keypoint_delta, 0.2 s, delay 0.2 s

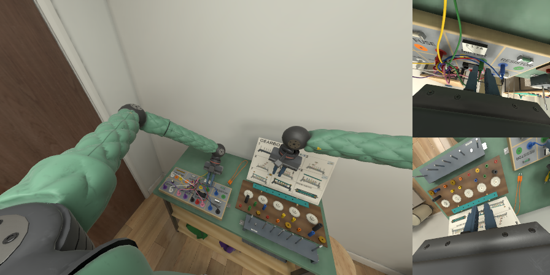R 328 529 393, 0 100 1, -82 0 57, 14. L 16 755 484, -27 74 -61, 91 -1 -42, 16. Camera 826, 0 63 78, 100 0 0

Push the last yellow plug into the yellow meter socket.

R500501501 L503447524522539555523539557
